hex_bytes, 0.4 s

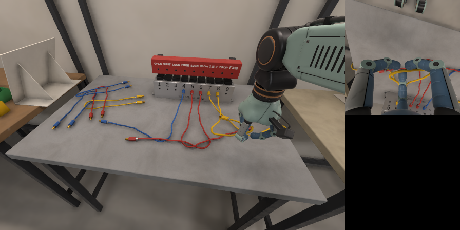R 228 330 280, 7 100 2, -91 6 41, 11, tips 0 -13 132, 12 7 132, -12 7 133. Base. Camera 1318, 0 66 75, 100 0 0

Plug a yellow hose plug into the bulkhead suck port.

800800800800800800ECD800800800800800800800800800800800800
